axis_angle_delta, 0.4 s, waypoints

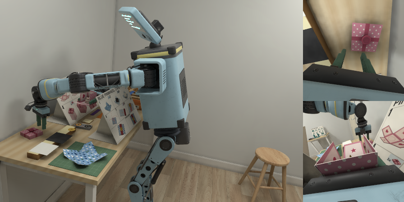R 467 59 156, 21 97 -15, 98 -21 -1, 79. L 607 318 57, 1 0 -100, 89 -45 0, 46. Base. Camera -265 1484 727, 19 -93 -32, -97 -23 11

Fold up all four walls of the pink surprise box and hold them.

right position: 0.0 0.0 0.0; gripper: 7.7
left position: 2.7 1.7 -1.5; rotation: -0.83 0.25 -0.50 0.9
base: 0.0 0.0 0.0
